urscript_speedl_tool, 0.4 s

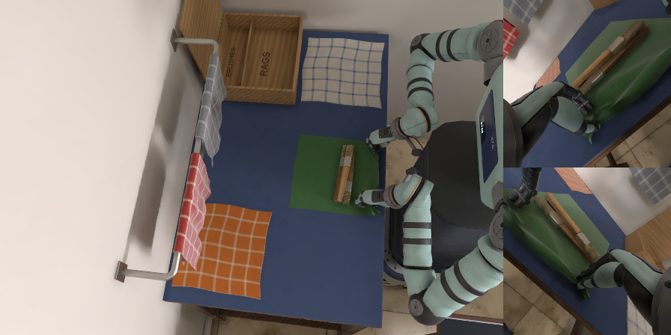R 264 1343 605, 1 100 -1, -99 1 12, 0, tips 12 34 106, 20 41 105, 3 42 107. L 228 1352 430, 0 100 0, 99 0 -13, 22, tips 12 -21 105, 18 -55 105, 3 -56 105. Base. Camera 1364, -8 92 38, 100 9 0

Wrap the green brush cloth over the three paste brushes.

speedl(in_tool([0.000, 0.000, 0.000, 0.00, 0.00, 0.00]), a=5) # right
rq_move(255) # right
set_thumb([0.000, 0.000, 0.000]) # right
set_index([0.000, 0.000, 0.000]) # right
set_middle([0.000, 0.000, 0.000]) # right
speedl(in_tool([0.000, -0.008, -0.001, 0.00, 0.00, 0.00]), a=5) # left
rq_move(231) # left
set_thumb([0.001, -0.014, 0.000]) # left
set_index([0.000, 0.016, 0.000]) # left
set_middle([0.000, 0.012, 0.003]) # left
set_base([0.000, 0.000, 0.000])
